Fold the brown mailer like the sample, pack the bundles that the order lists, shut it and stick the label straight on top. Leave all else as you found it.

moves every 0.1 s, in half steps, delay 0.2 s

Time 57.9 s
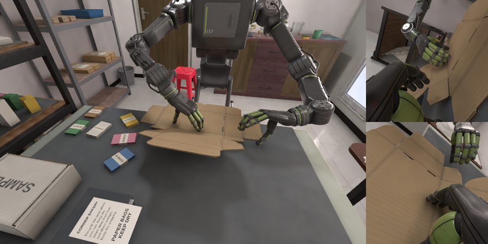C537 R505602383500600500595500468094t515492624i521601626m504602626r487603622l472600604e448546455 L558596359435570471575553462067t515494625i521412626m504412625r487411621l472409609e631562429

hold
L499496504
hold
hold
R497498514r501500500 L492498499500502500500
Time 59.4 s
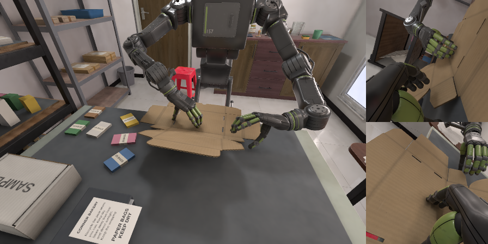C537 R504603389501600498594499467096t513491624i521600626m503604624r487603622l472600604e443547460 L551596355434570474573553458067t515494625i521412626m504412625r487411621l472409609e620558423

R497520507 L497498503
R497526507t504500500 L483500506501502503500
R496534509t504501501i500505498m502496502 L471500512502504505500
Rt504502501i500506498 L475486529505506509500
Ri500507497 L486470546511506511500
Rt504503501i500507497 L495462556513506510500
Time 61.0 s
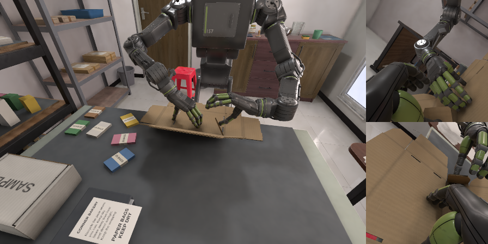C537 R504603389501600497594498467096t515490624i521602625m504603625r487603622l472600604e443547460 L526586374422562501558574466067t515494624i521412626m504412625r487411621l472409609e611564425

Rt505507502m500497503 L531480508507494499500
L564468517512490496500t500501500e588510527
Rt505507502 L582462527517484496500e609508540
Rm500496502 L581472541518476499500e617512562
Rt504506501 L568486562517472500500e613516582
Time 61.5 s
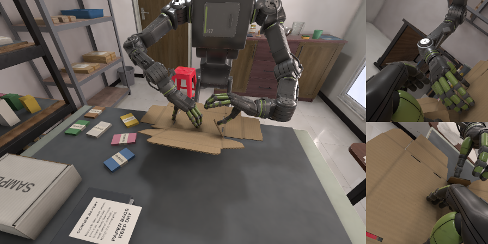C537 R504602389502600497595498467096t515490624i521602625m505603626r487603622l472600604e443547460 L532582376422563501561575474067t515494624i521412626m504412625r487411621l472409609e625565430

Rt504506501 L543508586514470502500e600520599
Rt504506501m499496501 L519518603509470504500e584518607
L508524609505470504500e570514610
Rt505506501 L507526611505470504500e558508612
L507526611506472502500
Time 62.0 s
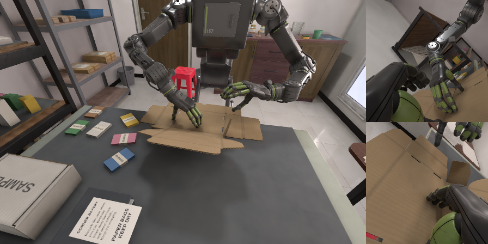C537 R504603389502600497594497467096t514489623i521602625m504602626r487603622l472600604e443547460 L545582396423563488563578501067t515494624i521412626m504412625r487411621l472409609e651569456

L505530610506470502500
R496536509 L497546598506470502500
L488566579506472502500
L472578536504476501500
Rt506505501m501494502 L462578498502480501500e420552560
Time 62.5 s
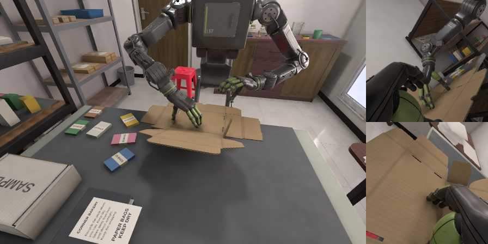C537 R504603389501600497595498468096t514491623i521602625m503604625r487603622l472600604e443547460 L547591424427562470558579522067t515494624i521412626m504412625r487411621l472409609e654574489

L460538466501488498500e453532488
Rm501493502 L461492452501494496500e498508426
Rt507504501 L470452456504496495500
L480430468505498493500
Rm501492502 L487428462506500491500e553422331
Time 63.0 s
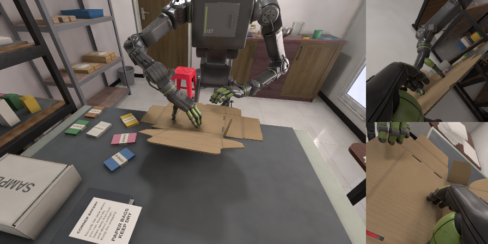C537 R504603389501600497595498468096t515491623i521602625m504604625r487603622l472600604e443547460 L537600420432563461555578531068t515495624i521412626m504412625r487411621l472409609e647579483

L485440446506500491500t498494501
L477460433506500490500t496493501
L476478421506500490500t495492501e482442389
L476502419503500493500t494490501e474458414
Rm501492502 L478522426502500494500t494491500e471478443
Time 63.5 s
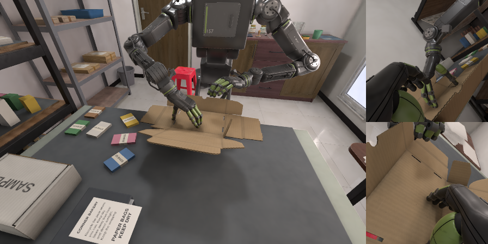C537 R504603389501600497595498468096t514490623i521602625m504603625r487603622l472600604e443547460 L534586408438570465561571536073t519500624i521412626m504412625r487411621l472409609e652561446

L485528451t494492500e476500475
L492524473t493492500
L495524481t491490500
L492520482
Rt508505501 Lt489494499
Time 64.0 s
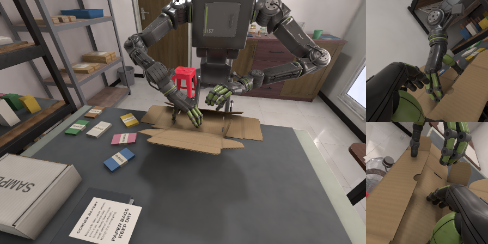C537 R504603389501600497595498467096t514490623i521602625m503603625r487603622l472600604e443547460 L532589398442574467564567538068t520495624i521412626m504412625r487411621l472409609e648557437

Lt488495499
Lt487495500
Rt508505501 Lt486496500
Rm502493502 Lt486496500
Lt485496499
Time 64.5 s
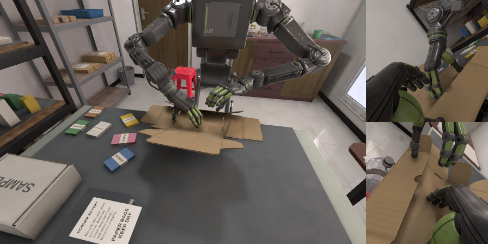C537 R504603389501600497595498467096t514490623i521602625m504602625r487603622l472600604e443547460 L532590398442575467564566538066t519493624i521412626m504412625r487411621l472409609e648557437

Lt485496499
Rt508504501 Lt484497499
Lt484497499
Lt483497499
hold
Rt507505501m501494501 Lt483497499
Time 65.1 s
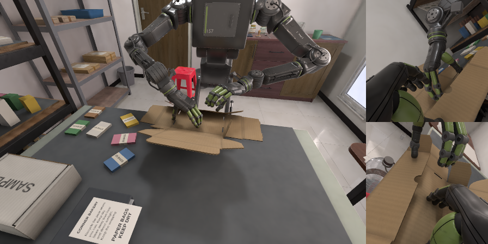C537 R504603389501600497595498467096t515490623i521602625m504602625r487603622l472600604e444547460 L532590398442575468564566539066t517494624i521412626m504412625r487411621l472409609e648557437

hold
Lt483497498
Rt506505501
Rm501494502 Lt483498498
Lt483498498
hold
Rt505504501 Lt483498498
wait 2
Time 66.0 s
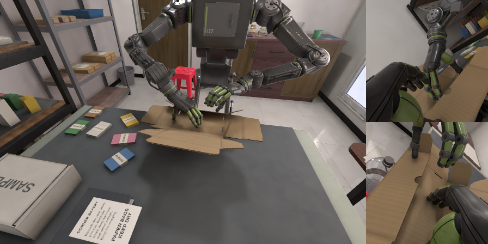C537 R504603389501600497594498467096t514490623i521602625m504602625r487603622l472600604e444547460 L531590398442575467564567539067t515494624i521412626m504412625r487411621l472409609e648557437

Lt483498498
Rm502494502
Rt505505500
hold
hold
Rt505505501 Lt483498498
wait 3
Lt484499499
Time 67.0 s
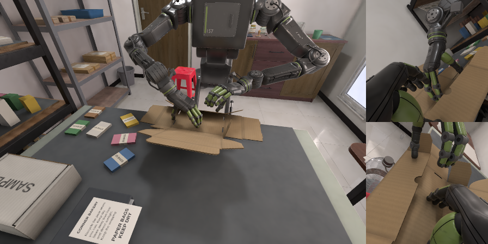C537 R504603389501600497594498467096t514490622i521602625m504603625r487603622l472600604e443547460 L531590398442575467564567539067t515494625i521412626m504412625r487411621l472409609e648557437

hold
hold
Lt484499498
hold
Lt485499498
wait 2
Lt485500498
Lt486500498
L497512481
L508502490494504504500
L523490503491508505500t486500499
Rt504506502m501493502 L544486524491514507500
L561492546492518510500t494502500
L566506546494518509500t499502500
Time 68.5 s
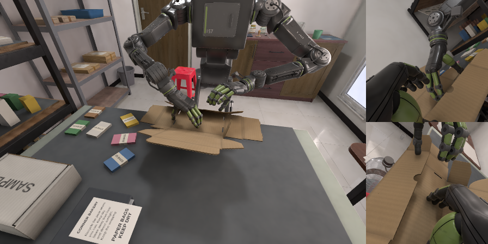C537 R504603389501600498594498467096t516490623i521602625m505602625r487603622l472600604e443547460 L536588400439572468564569534066t504493623i521412626m504412625r487411621l472409609e653557443

L565520532497514507500t502501501
Rt503506501m500495502 L563528519498512506500t505501501
Rt504506501 L565526505498512506500t509500501
L562518484497512507500t509500500
Rm500495502 L536504458498512506500
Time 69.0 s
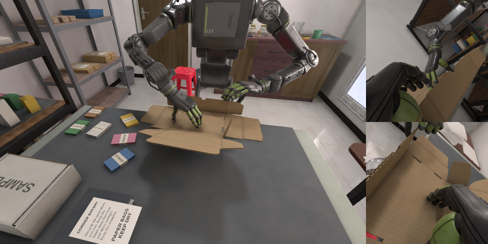C537 R504603389501600497594498467096t515490623i521602625m504602625r487603622l472600604e443547460 L553592408430566474562575523068t509495625i521412626m504412625r487411621l472409609e659567471

L502492436499516502500t503500500
L470488430501522498500
L448492440502524494500
L435490463503528493500
L429490484502530490500t500498500e454490417
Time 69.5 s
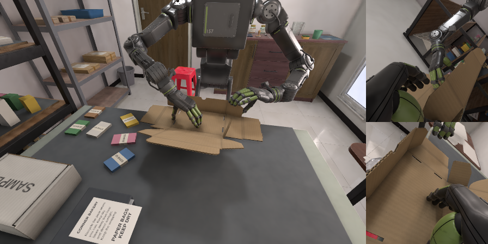C537 R504603389501600497595498467096t515490623i521602625m504602625r487603622l472600604e443547460 L552591395426566486564576512069t515496624i521412626m504412625r487411621l472409609e651570458

L429490506500532489500e456486428
L435492523500534489500t502498500e459488442
Rt504506501m500495502 L443498540500532489500t502498500e463490457
L452506550501528487500t503498500
L464506546500522489500t503499500
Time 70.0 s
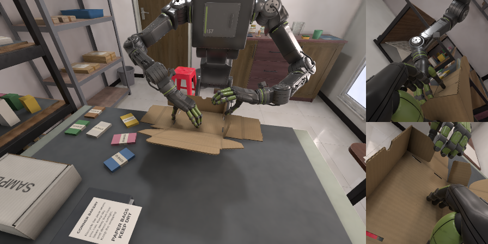C537 R504602389501600498595498467096t515490623i521602625m505602625r487603622l472600604e443547460 L536589398432573507572569491067t513494624i521412626m504412625r487411621l472409609e640567440

Rm499495501 L477504532499516493500
L487500516
L497500503
L509494482501494503500
Rm500496502 L518484462502488505500
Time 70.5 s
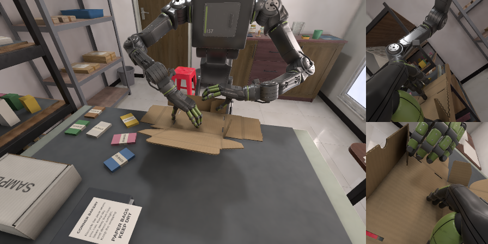C537 R504603389501600498595498468096t515490623i521602625m504602625r487603622l472600604e443547460 L531590406437577515574564482067t515494624i521412626m504412625r487411621l472409609e636566437

L528474442503480510500t502500501
L535466428502474512500
L551466428501470513500t499501500
L566470438499470513500e540492523
L584486467501476509500
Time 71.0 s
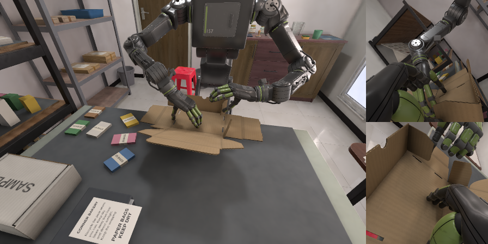C537 R504603389501600498595498468096t515490623i521602625m504602625r487603622l472600604e443547460 L539583390429571503571571497067t517494625i521412626m504412625r487411621l472409609e640566439

L601498491500480506500
L607512507498482506500
L605520512499484504500e557488566
Rm499495502 L602524513501486503500
Rm499495503 L601526512499486502500e534500565
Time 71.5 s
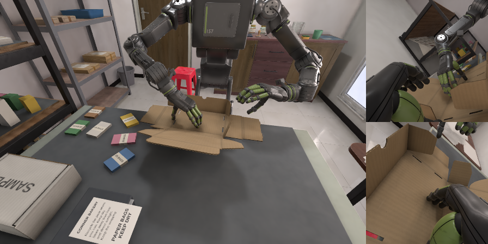C537 R504603389501600498595498468096t515490623i521602625m504602625r487603622l472600604e443547460 L565583387426566488565575509068t515495624i521412626m504412625r487411621l472409609e656563454

L586546511499486502500e511518563
L565570509501488503500e487536553
L526586506502490501500e467546534
Rm500496502 L487586506e461544517
L458540509e475526507
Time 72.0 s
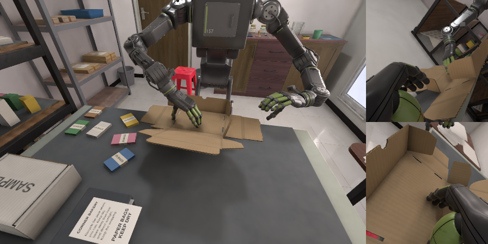C537 R504602389502600497595498468096t514490623i521602625m504602626r487603622l472600604e443547460 L584598390426564479562577517068t515495624i521412626m504412625r487411621l472409609e657569469

L444486512e495504502
L452442511500506500500e516484493
Rm500496501 L464416509500510500500e526470483
L467404508500514500500
Rm500497501 L459406510500516500500
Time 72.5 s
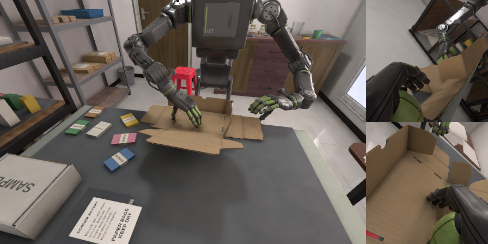C537 R504602389502600497595498468096t515490623i521602625m504602626r487603622l472600604e443547460 L574593393426564482562577515069t515496624i521412626m504412625r487411621l472409609e657569468

L445416513500516500500t500498500
L433426516500516500500
L421440520502516501500t500497500e487490452
L414456521502514501500e475498449
L407474523500514500500e463510453
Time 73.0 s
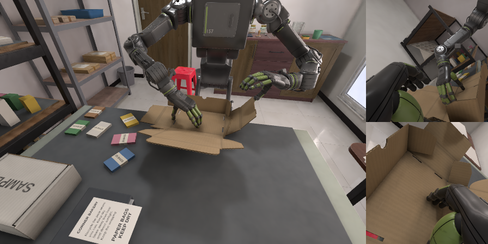C537 R504603389501600497595498468096t515490623i521602625m504602625r487603622l472600604e443547460 L559571398424565493564576506069t514496624i521412626m504412625r487411621l472409609e658563457

L407486523499512502500t501498501e454516458
Rm500497502 L422496518501510503500
L449500510500506500500
L485498490500504496500t501500500
L515490469499502491500
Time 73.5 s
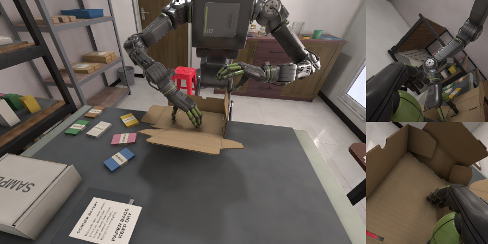C537 R504603389501600498595498468096t515490623i521602625m504602625r487603622l472600604e443547460 L539568403424565500565576499067t515494625i521412626m504412625r487411621l472409609e648566447

L535484450500502483500
L539478440502504475500
L525472448500504468500
L510470463498504467500
L501474477499504471500
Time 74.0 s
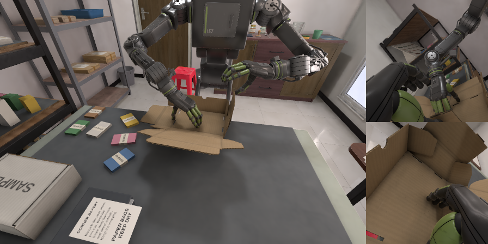C537 R504603389501600498595498467096t515490623i521602625m504602625r487603622l472600604e443547460 L546564392437578503578563497067t516494625i521412626m504412625r487411621l472409609e649555436

L500482485499504480500t499500500
L499490493500502489500
hold
L498500499
Rm499497502
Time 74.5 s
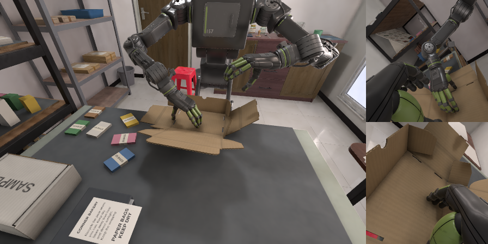C537 R504603389501600498595498468096t515490623i521602625m504602625r487603622l472600604e443547460 L547560389450587503587550494067t515494625i521412626m504412625r487411621l472409609e647548429

hold
hold
L499502497
hold
L499502497
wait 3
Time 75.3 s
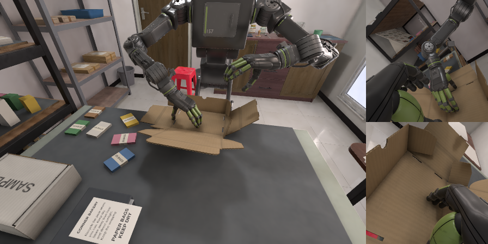C537 R504603389501600498595498468096t515490623i521602625m504602625r487603622l472600604e443547460 L547560388450587503587550494067t515494625i521412626m504412625r487411621l472409609e646549429

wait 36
Rm499498502
hold
hold
R496532509t503506502m499497501r500499500l500499501 L496500499m500501500r500501500l500501500
R496512509t501513503i500487500m500488500r500488500l500490504 L486506497499500493500t500490500i500511500m500512500r500512500l500513501
R494488510504500501500t501512502 L476514495500500485500
R477464510493500495500t501509501i500490500r500490500 L463522496499500476500t500490500i500511500m500512500r500512500l500511500
R457446511479500487500t500504500m500495500 L453526498499498470500t500491500r500505500l500503499e456474459
R444456516473500482500t500504500i500499500m500497500 L448526501498500467500t500498500i500505500r500504500l500503500
R441476517471498480500t500506501i500497500 L449528499497500469500t500497500l500501500
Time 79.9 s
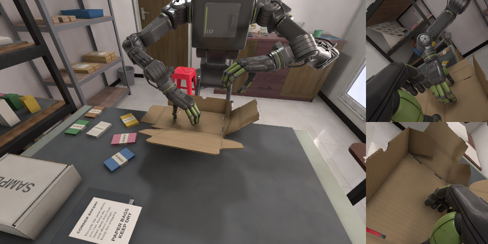C537 R501598390503600495595495468073t515501625i521589626m504591625r487590622l472591608e438545466 L542565386462593503592538494044t515484625i521424626m504425626r487424622l472424610e640545423

R440486515471498480500t501521500i500489500m500495500e466508568 L450534495497500469500t500497499i500504499m500502499
R441488513471498482500t500505500i500498500m500498500e472508564 L453542494497498469500t501491498i500505499m500503499
R442490509471496482500t499495499i500504500m500501500e483514558 L457558495499498471500t500499500i500499500m500500499
R445494504471496482500e494522547 L467574497499500476500m500499500
R449500488471496482500e507530525 L481586499499500487500
